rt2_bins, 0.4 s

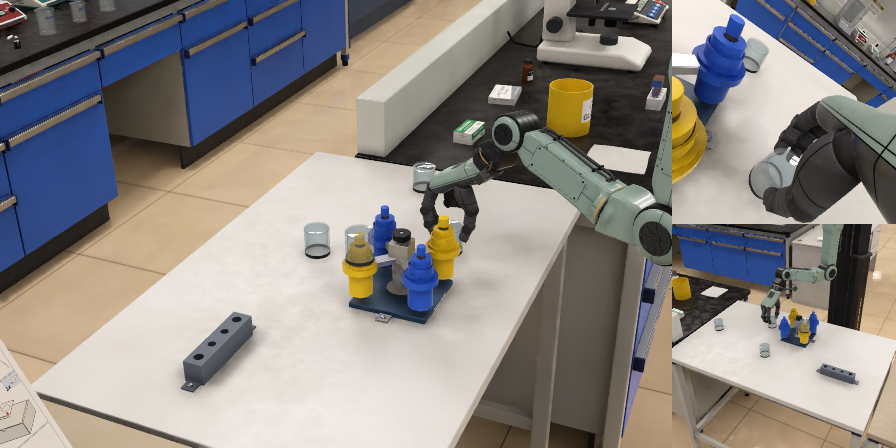R 549 21 886, 0 0 -100, 99 17 0, 43, tips 19 24 148, 31 86 150, 8 86 150, -13 49 74. Base. Camera -545 1249 1755, 68 -58 -46, -66 -75 -3

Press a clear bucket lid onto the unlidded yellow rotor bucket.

0 115 145 181 128 128 128 192 128 128 128 128 128 128 128 128 128 128 129 126 128 128 128
